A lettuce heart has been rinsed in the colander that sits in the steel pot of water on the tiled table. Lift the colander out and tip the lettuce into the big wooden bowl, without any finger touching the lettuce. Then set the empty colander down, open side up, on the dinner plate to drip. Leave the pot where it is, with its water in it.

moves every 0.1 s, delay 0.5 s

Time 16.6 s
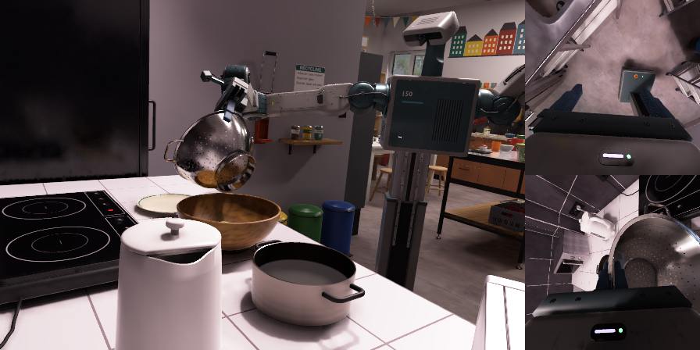C512 R475518505492557418452570553007e493510637 L725521500500600500402500521110e763414565

R472514524515515508500
R471517525515514507500
R471520526516514506500
R470523528516514505500
R469526529517514505500
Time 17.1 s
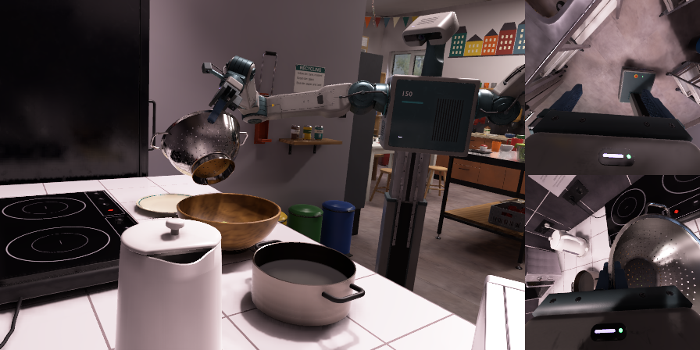C512 R464520515466569436457549576007e493512635 L725521501500600500402500521110e763414565

R468527530517514504500
R468529531517514503500
R469529531517515502500
R469529531518515502500
R471530530518514501500
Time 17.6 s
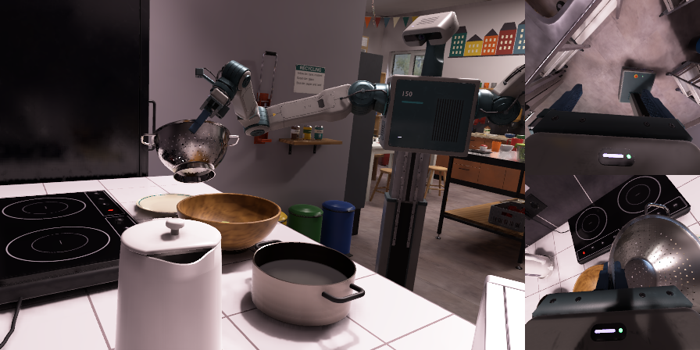C512 R449529525447577463472525593007e495523627 L725521500500600500402500521110e763414565

R473531530518514500500
R475532529519513499500
R477534529519513498500
R478537529518512498500
R479540528516511497500
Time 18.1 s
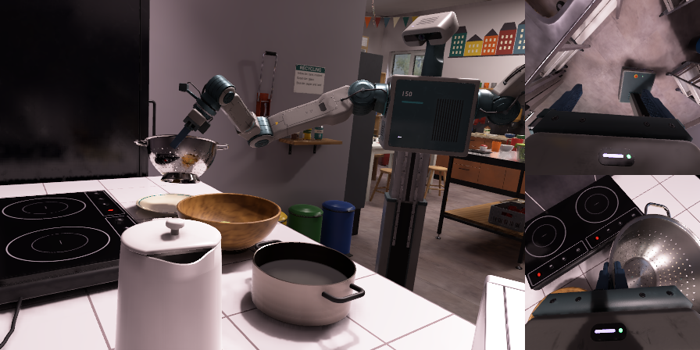C512 R434542538439579497493499600007e498533619 L725521501500600500402500521110e763414565

R485540522511508498500
R492538514506505498500
R499532507
R502525504
R503517502
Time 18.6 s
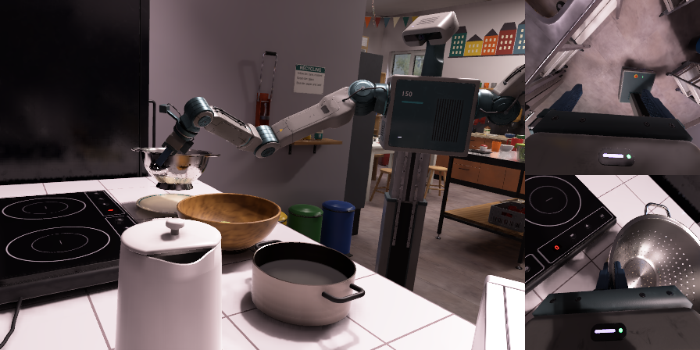C512 R421558551442576529513473595007e503540607 L725521500500600500402500521110e763414565

R503512501
R503507501
R502505501502500500500
hold
hold
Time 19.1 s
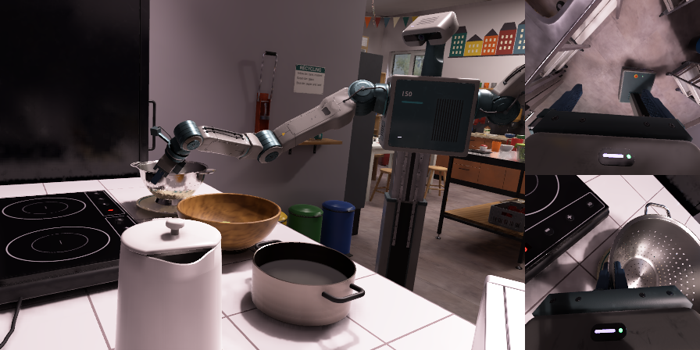C512 R417574556445575538519467593007e506544603 L725521501500600500402500521110e763414565

hold
hold
hold
hold
R502498502
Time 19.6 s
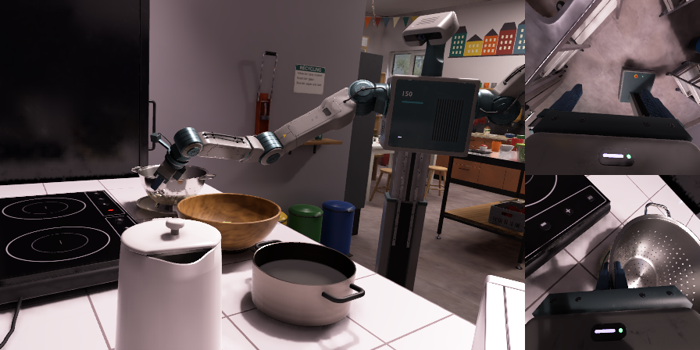C512 R417577555445574538519466592007e507545602 L725521500500600500402500521110e763414565

R501500502
R501502503
R501505503
R501497502
hold
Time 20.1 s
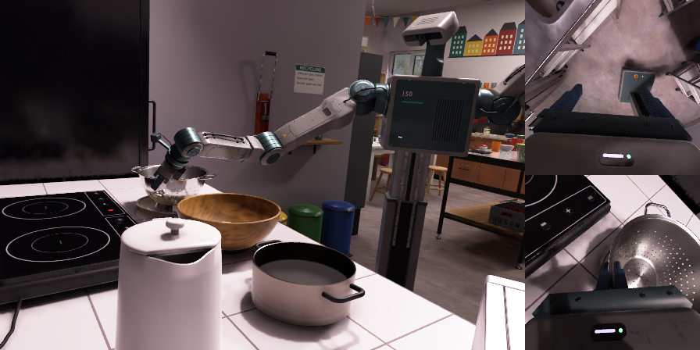C512 R417577555445574538519466592007e507546602 L725521500500600500402500521110e763414565

hold
hold
hold
hold
R501498502500500501527
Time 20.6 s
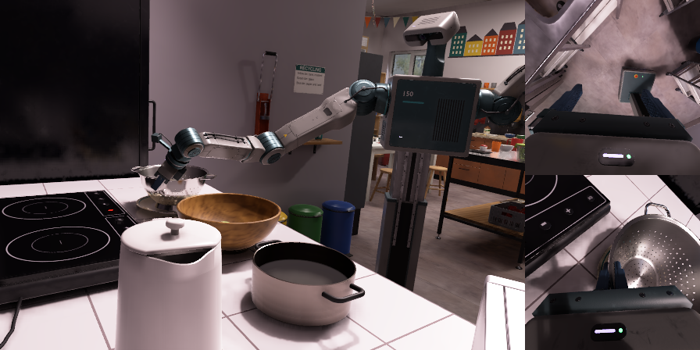C512 R418577556445574538519466592007e507546602 L726521500500600500402500521110e763414565

R501498502
hold
hold
hold
hold
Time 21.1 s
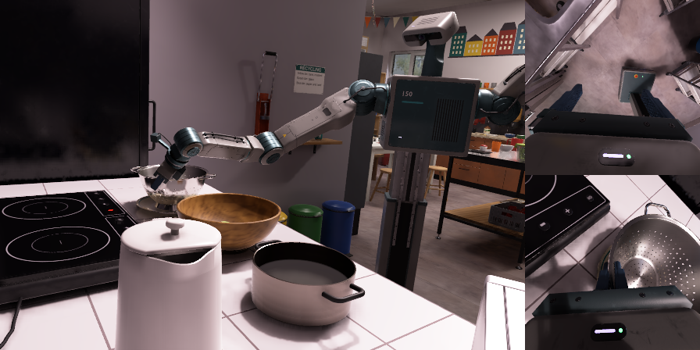C512 R417577556445574538519466592007e507545603 L725521501500600500402500521110e763414565

R502497500500500500510
R506492498
R510485495500500500507
R513476493
R515468491499499501506
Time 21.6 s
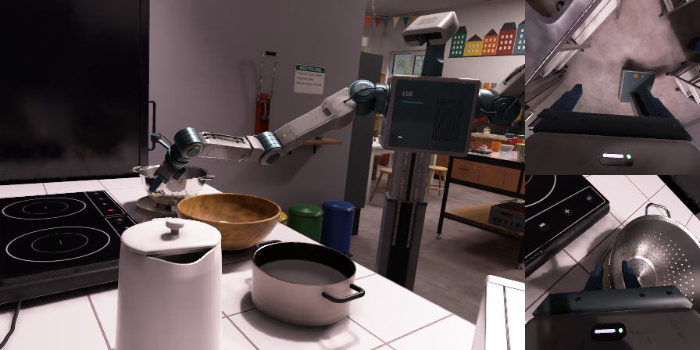C512 R417577556445574538519466592034e507546603 L725521501500600500402500521110e763414565

R515459489497496503500
R514454489494493506507
R510454491493491507500
R507457494493491507506
R504464497495494505500
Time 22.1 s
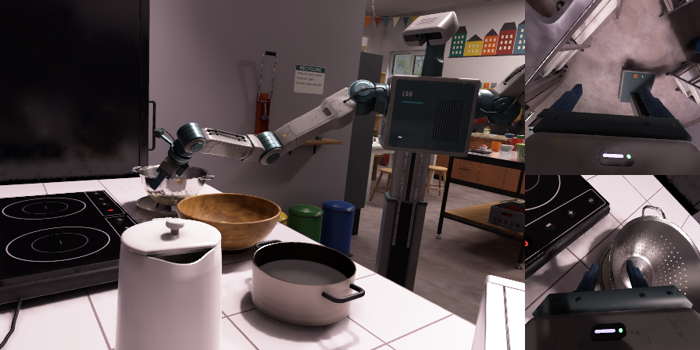C512 R420572554445574538519466592057e507545603 L725521501500600500402500521110e763414565

R502472499497496503500
R501482499
hold
hold
hold
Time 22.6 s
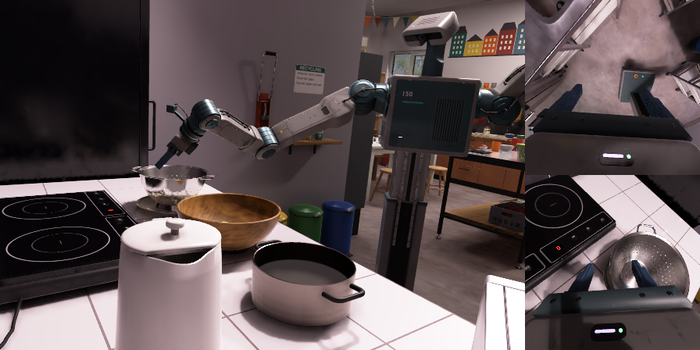C512 R425553549435572525511476596070e504542610 L725521501500600500402500521110e763414565

hold
hold
hold
hold
R502499501
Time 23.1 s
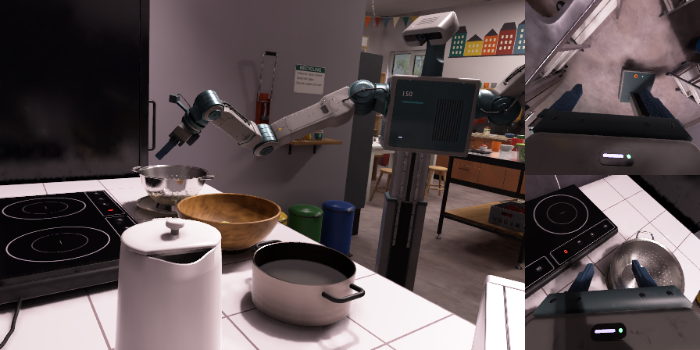C512 R425548549433571523509478597070e502539611 L725521500500600500402500521110e763414565

hold
R502498501
hold
hold
hold
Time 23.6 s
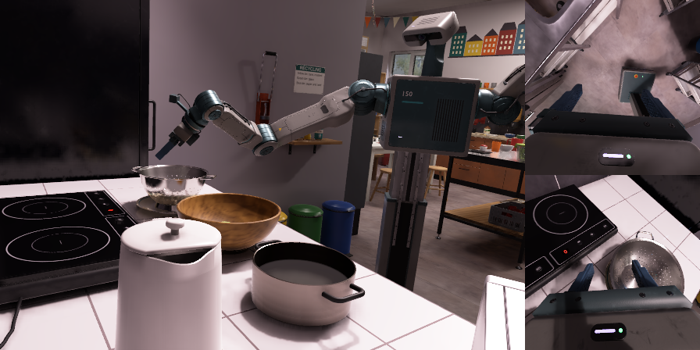C512 R425548549433571523509478597070e502539612 L725521501500600500402500521110e763414565

hold
hold
hold
hold
hold
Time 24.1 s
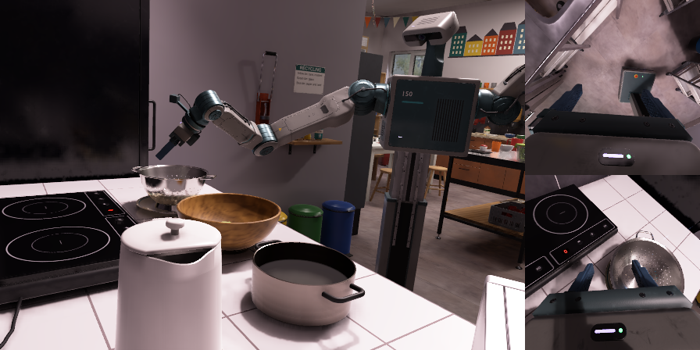C512 R425548549433571523509478597070e502539612 L725521501500600500402500521110e763414565

hold
hold
hold
hold
hold
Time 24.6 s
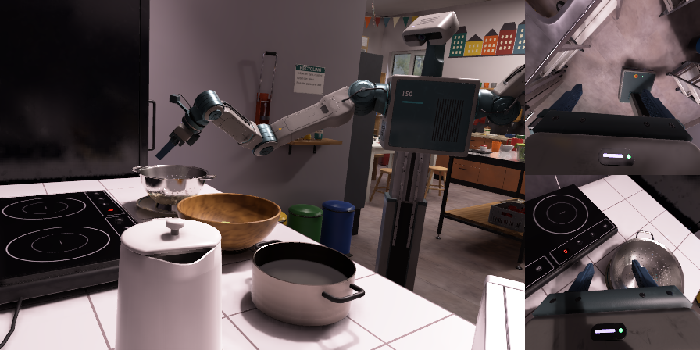C512 R425548549433571523509478597070e502539612 L725521501500600500402500521110e763414565

hold
hold
hold
hold
hold
